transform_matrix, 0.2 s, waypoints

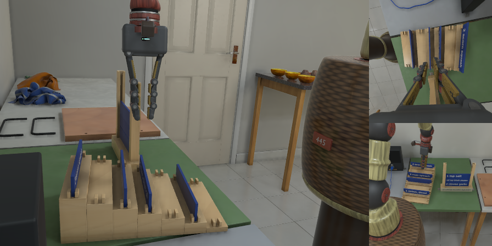R 601 -105 1024, 0 12 -99, 100 -6 -1, 17. Camera 731 587 1207, -30 -91 -28, -95 29 7
matrix: 0.060 0.998 0.000 0.601 0.991 -0.060 0.119 -0.105 0.119 -0.007 -0.993 1.024; gripper: 0.017

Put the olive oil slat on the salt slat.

matrix: 0.073 0.997 0.011 0.601 0.990 -0.074 0.120 -0.075 0.120 0.002 -0.993 0.985
